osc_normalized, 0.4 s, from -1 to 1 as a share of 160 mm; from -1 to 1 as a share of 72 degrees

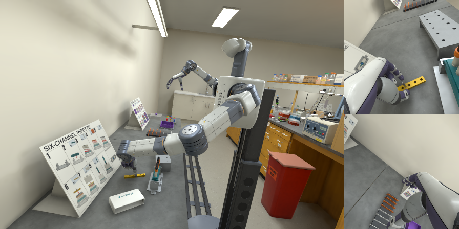R 376 -409 462, 0 0 -100, 100 0 0, 96, tips 15 -12 123, 21 106 124, 4 106 125, -13 107 122, -28 104 102. L 561 158 31, -27 -11 -96, -35 94 0, 15, tips 15 -26 125, 15 -68 126, 6 -44 74, -10 -40 66, -21 -39 59. Base. Camera 434 1026 565, -4 -98 -22, -99 2 12

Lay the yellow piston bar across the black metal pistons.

[0.000, 0.000, 0.000, 0.000, 0.000, 0.000, -1.00, 0.000, 0.000, 0.000, 0.000, 0.000, 0.000, 0.000, 0.000, 0.000, 0.000, 0.000, 0.000, 0.000, 0.000, 0.000, 0.000, -0.002, -0.082, 0.000, 0.000, 0.000, 1.00, 0.000, -0.058, 0.000, 0.006, 0.074, 0.001, 0.000, 0.000, 0.000, 0.000, 0.000, 0.000, 0.000, 0.000, 0.000, 0.000, 0.000, 0.000]
